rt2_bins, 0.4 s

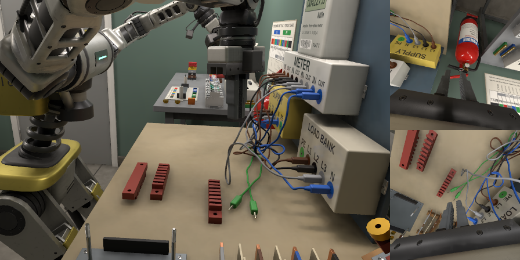R 415 -219 188, 6 -7 -100, 76 65 0, 8. L 482 327 266, 64 -5 -77, 8 100 0, 22. Base. Camera 306 -764 334, 5 95 -32, 100 -4 4

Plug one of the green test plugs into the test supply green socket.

0 124 126 117 115 117 121 229 128 128 128 128 128 128 205 128 128 128
